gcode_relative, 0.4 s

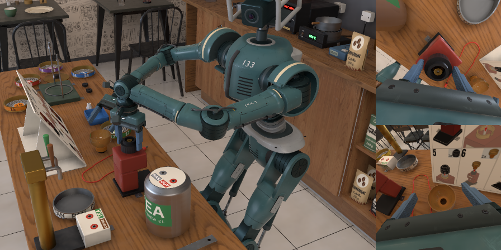R 557 -272 120, 74 35 -57, 42 -91 -1, 110. L 542 -3 177, 0 -1 -100, 53 -85 1, 70. Base. Camera 961 1170 934, -42 -77 -49, -88 47 1

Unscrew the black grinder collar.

T2 G91 G1 X0.0 Y0.0 Z0.0 A0.2 B-0.3 C-47.2 S70.3
